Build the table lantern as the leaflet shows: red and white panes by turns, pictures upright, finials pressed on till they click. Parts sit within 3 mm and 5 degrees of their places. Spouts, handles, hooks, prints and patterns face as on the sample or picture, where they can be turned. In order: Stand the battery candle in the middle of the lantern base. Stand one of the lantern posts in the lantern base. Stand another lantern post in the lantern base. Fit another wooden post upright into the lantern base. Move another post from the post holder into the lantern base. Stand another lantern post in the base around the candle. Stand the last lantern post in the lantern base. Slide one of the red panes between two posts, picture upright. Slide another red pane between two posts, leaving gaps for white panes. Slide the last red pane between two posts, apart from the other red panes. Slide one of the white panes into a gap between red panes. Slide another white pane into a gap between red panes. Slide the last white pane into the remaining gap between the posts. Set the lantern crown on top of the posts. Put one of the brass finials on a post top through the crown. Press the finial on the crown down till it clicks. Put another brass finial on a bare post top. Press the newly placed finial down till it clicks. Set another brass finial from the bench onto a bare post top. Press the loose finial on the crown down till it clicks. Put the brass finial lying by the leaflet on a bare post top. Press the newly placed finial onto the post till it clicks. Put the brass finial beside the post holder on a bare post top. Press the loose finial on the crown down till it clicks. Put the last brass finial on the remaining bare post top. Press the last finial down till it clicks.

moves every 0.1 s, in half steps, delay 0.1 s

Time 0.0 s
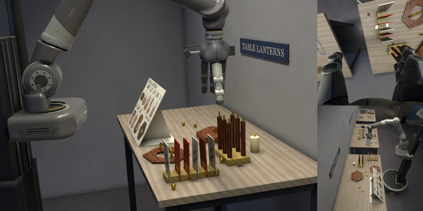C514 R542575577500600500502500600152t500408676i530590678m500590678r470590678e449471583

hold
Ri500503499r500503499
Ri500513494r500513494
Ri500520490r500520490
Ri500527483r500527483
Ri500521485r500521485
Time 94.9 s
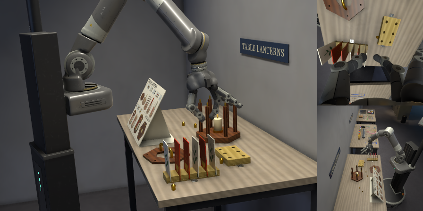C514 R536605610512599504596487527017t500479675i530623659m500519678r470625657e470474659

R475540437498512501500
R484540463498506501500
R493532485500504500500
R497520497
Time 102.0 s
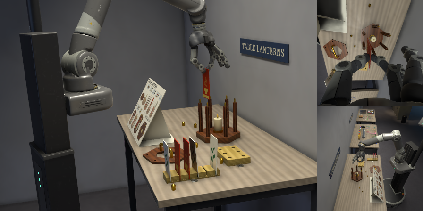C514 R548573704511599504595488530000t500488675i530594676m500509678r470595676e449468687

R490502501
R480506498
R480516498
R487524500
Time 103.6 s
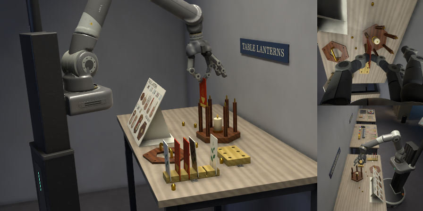C514 R544585704511599504595488530000t500488675i530594676m500509678r470595676e450469689

R502562499
R500574500
R500578500
R499576498
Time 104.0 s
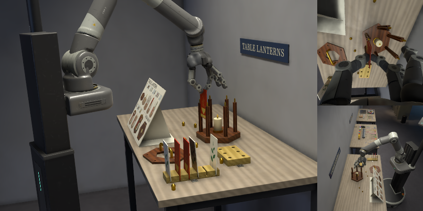C514 R544601704511599504594488531000t500488675i530594676m500509678r470595676e457473693

R499572498e531526521
R499558498e526522518
R498540501e518516509
R498524501e511510504
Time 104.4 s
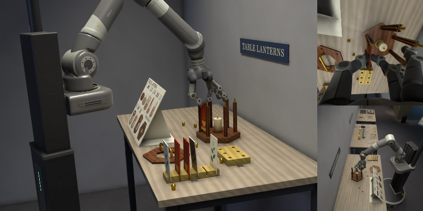C514 R544614704511599504594488531000t500488675i530594676m500509678r470595676e463478696

R500514500e507506502
R500506500e504502499
Re502500499
hold
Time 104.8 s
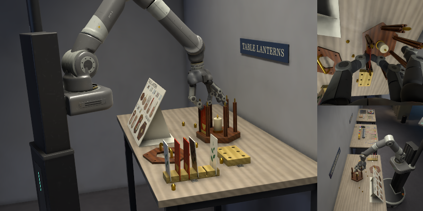C514 R544616704511599504594488531000t500488675i530594676m500509678r470595676e464479697

hold
Rt500508496m500487494
Rt500503499m500495498
Rt500499500m500501500
Rt500498500m500502500
Rt500497500m500503500
Rt500496500m500504500
Rt500494500i500514493m500506500r500514493
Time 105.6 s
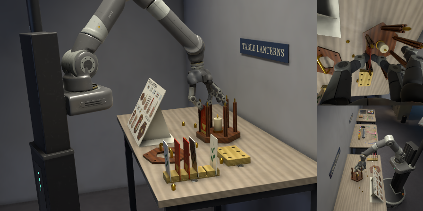C514 R544616704511599504594488531004t500485676i530594676m500513678r470595676e464479697

Rt500496500i500520489r500520489
Rr500520488
Ri500514490m500501500r500515489
Ri500511492r500510492
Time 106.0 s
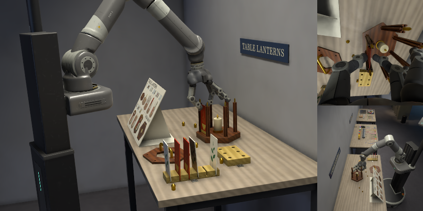C514 R544616704511599504594488531013t500481676i530615665m500517678r470617663e464479697

R500490500i500509493r500507494
R499474498i500505496
R499452496i500503498
R497436487
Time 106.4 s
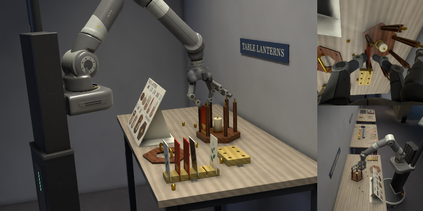C514 R544610704512599504594488531013t500481676i530624657m500517678r470624658e461477695

R491434465r500501499
R483444441501502502500
R478464419501504502500i500502498
R476482404i500502498
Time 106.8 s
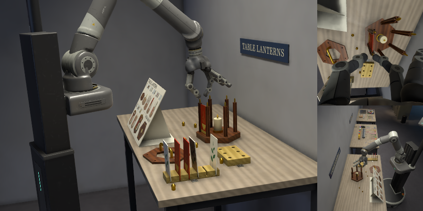C514 R541598692512599505595487529013t500481676i530623658m500517678r470625657e454469686

R474496399498502501500
R473502397498504501500
R471508396
R473510394i500503497
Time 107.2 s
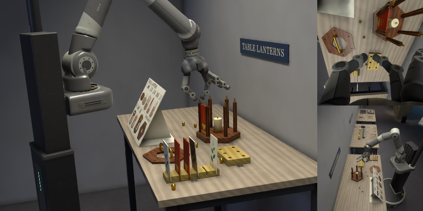C514 R535598669512599504595488528013t500481676i530623659m500517678r470625657e452466676

R473510394498504501500
R473510394e504498473
R471510396499504498500
R471512396
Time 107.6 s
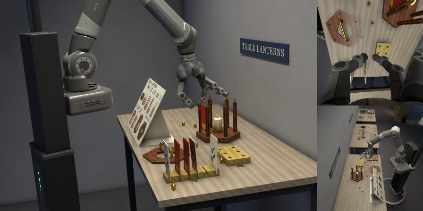C514 R528600646512599504596488525013t500481676i530622659m500517678r470625657e452465669

R473510394
R473510394498504501500
R473510397
R471512396498504501500
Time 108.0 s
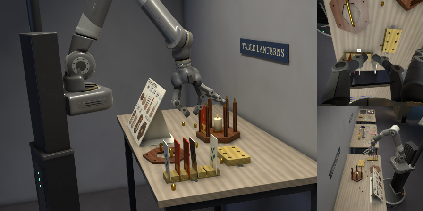C514 R522603623512599504596488523013t500481676i530622659m500517678r470625657e455466661

R471516396
R474522401499502498500
R478532419499502498500
R485542442
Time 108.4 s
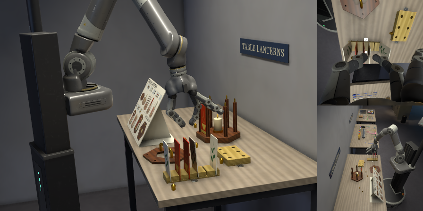C514 R517608602512599503597487522013t500481676i530622659m500517678r470625657e461469651

R492538470
R498528491
R498514501
hold
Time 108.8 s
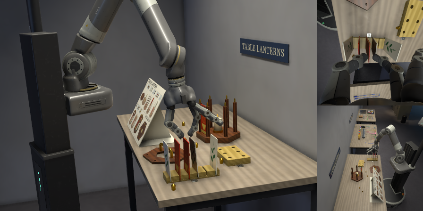C514 R516614598512599503597487522013t500481676i530622659m500517678r470625657e466472647

hold
hold
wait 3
R502514499500502500500
R502528499
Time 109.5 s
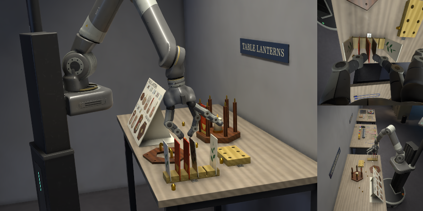C514 R516615598512599503597487521013t500481676i530622659m500517678r470625657e467473647

R502532499
R501528502
R498516501
hold
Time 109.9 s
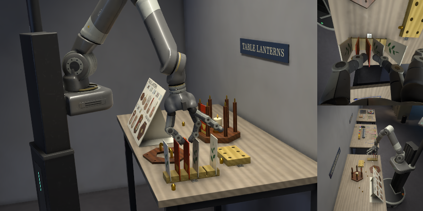C514 R516621598512599503597488521013t500481676i530622659m500517678r470625657e470476645

R500500500
hold
Rt500504500i500502498m500496500
Rt500505500m500495500
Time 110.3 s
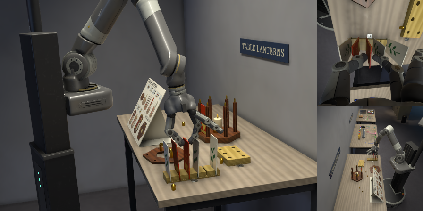C514 R516621598512599503597487521011t500482676i530622659m500516678r470625657e470475645

Rm500495500
Rt500505500i500503497m500495500
Rt500505500m500495500
Rt500505500m500495500
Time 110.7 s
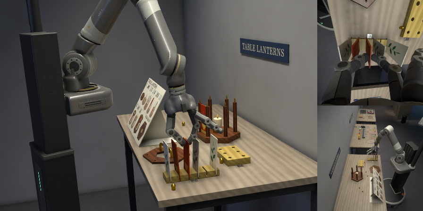C514 R516621598512599503597487521001t500487676i530621660m500511678r470625657e470475645

Rt500501499m500496498
Rt500505497i500501499m500490495r500495504
Rt500509495i500497503m500484491r500493506
Rt500511495i500493505m500484492r500492506
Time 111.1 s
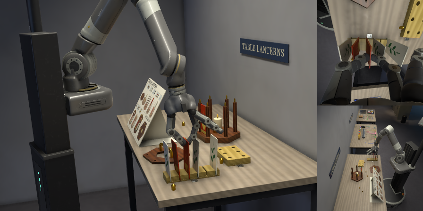C514 R516621598512599503597487521000t500488675i530619662m500509678r470621660e470476645

R500496500i500492506m500484492r500492506
R500486500i500492506m500484493r500492506
R500474500i500492505r500492505
R500452500r500492505e478482524
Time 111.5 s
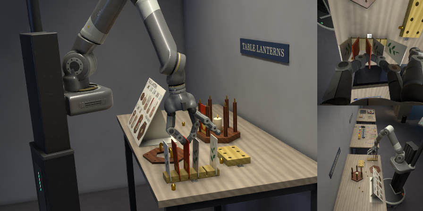C514 R516618598512599503597487521000t500488675i530609669m500509677r470611667e468474646

R500434500r500492505
R501422504i500494503r500492505
R501420504i500493504r500492505
R502418506501502502500i500493504r500492504
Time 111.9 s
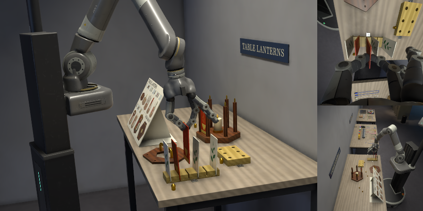C514 R516602598513599503597487521000t500488675i530602673m500509678r470601673e459468652

R503414510500504503500
R507412520498506501500
R510414531500506500500
R516428547501510502500
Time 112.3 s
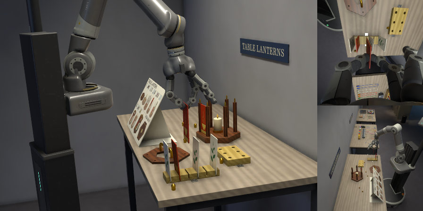C514 R517583602513599502598487517000t500488675i530598675m500509678r470596676e445462656

R523444561501516502500
R532464583501520502500
R538480597500524500500
R542488601500526500500
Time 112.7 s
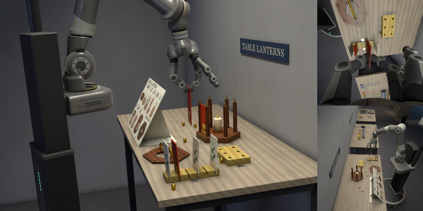C514 R524574619513599500599487502000t500488675i530598675m500509678r470596676e438460659

R544488601501526502500
R549486600503526500500
R553486599502526499500
R555486598502526499500
